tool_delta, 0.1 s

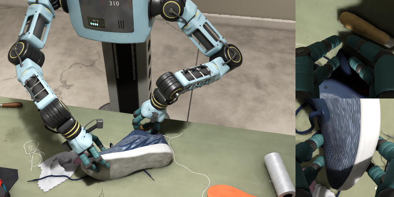R -172 896 634, 49 87 -12, 23 -26 -94, 58, tips 19 -35 131, 19 39 131, -19 28 131, -19 -37 131. L -40 921 783, -42 91 -1, 90 42 -8, 7, tips 19 10 131, 19 -13 131, -19 -14 131, -19 13 131. Camera 967, -2 70 71, 100 2 0

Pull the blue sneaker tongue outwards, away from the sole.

R500500500500500500485t500521496i500467492m500468487r500533491 L502497501500499498493t500494500i500505500m500500499r500495500
